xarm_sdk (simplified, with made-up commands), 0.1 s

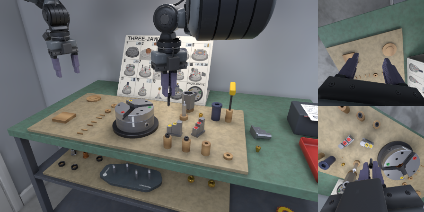R 268 -109 148, 0 1 -100, -60 80 0, 12. L 330 331 160, 0 0 -100, 91 -40 0, 62. Base. Camera -302 -285 382, 85 31 -43, 33 -94 -2
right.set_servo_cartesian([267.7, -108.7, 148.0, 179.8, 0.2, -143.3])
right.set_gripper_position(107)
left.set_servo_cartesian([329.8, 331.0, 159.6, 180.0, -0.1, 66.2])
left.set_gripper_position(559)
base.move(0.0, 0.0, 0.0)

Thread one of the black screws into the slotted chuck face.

right.set_servo_cartesian([285.7, -62.7, 150.0, 179.8, 0.2, -121.8])
right.set_gripper_position(0)
left.set_servo_cartesian([330.1, 330.5, 159.5, 179.9, 0.0, 66.2])
